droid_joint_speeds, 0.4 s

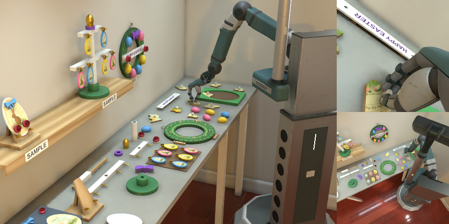R joints -36 57 105 -19 3, 505 347 27, -1 2 -100, 83 56 0, 5, tips 15 36 124, 24 54 126, 6 57 125. Torso joints 682. Base. Camera -1917 1357 1046, 87 -31 -39, -33 -94 1

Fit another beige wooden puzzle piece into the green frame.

[0.10, -0.31, 0.27, 0.05, 0.00, 1.00, 0.000, 0.000, 0.000, 0.000, 0.000, 0.000, 0.000, -0.004, -0.001, 0.000, 0.000, 0.000, 0.000]
